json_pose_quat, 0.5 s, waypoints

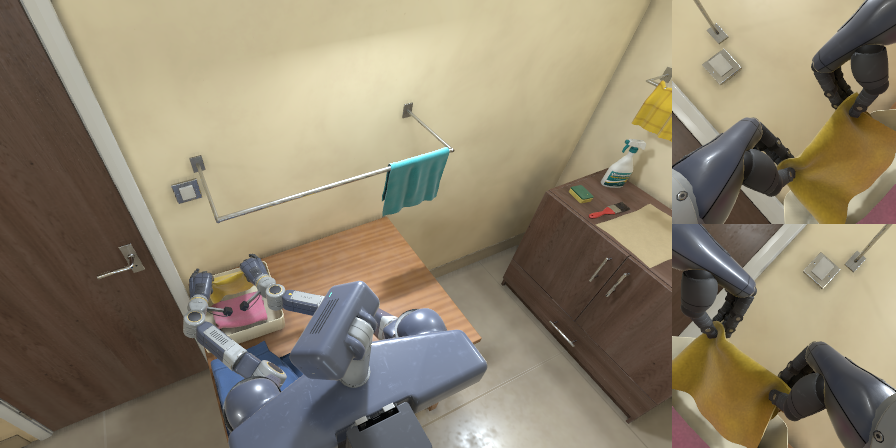R 716 110 944, 67 9 -73, 70 23 68, 3, tips 21 30 124, 21 51 126, 3 46 126, -12 46 122, -28 86 110. L 723 242 944, 66 -16 -73, -68 29 -68, 3, tips 14 -31 124, 22 -48 125, 3 -49 127, -13 -47 122, -28 -88 110. Base. Camera -273 180 2159, 63 -29 -72, -41 -91 0
{"right": {"position": [0.716, 0.110, 0.944], "rotation": [0.258, 0.564, 0.740, 0.260], "gripper": 0.003, "thumb": [0.021, 0.030, 0.124], "index": [0.021, 0.051, 0.126], "middle": [0.003, 0.046, 0.126], "ring": [-0.012, 0.046, 0.122], "little": [-0.028, 0.086, 0.110]}, "left": {"position": [0.723, 0.242, 0.944], "rotation": [0.246, -0.532, 0.763, -0.273], "gripper": 0.003, "thumb": [0.014, -0.031, 0.124], "index": [0.022, -0.048, 0.125], "middle": [0.003, -0.049, 0.127], "ring": [-0.013, -0.047, 0.122], "little": [-0.028, -0.088, 0.110]}, "base": [0.000, 0.000, 0.000]}

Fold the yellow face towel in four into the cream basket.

{"right": {"position": [0.733, 0.110, 0.914], "rotation": [0.272, 0.558, 0.737, 0.266], "gripper": 0.000, "thumb": [0.019, 0.064, 0.108], "index": [0.018, 0.027, 0.113], "middle": [0.005, 0.037, 0.120], "ring": [-0.012, 0.047, 0.122]}, "left": {"position": [0.739, 0.243, 0.915], "rotation": [0.262, -0.528, 0.757, -0.281], "gripper": 0.000, "thumb": [0.020, -0.067, 0.107], "index": [0.018, -0.027, 0.114], "middle": [0.005, -0.037, 0.119], "little": [-0.028, -0.089, 0.110]}}
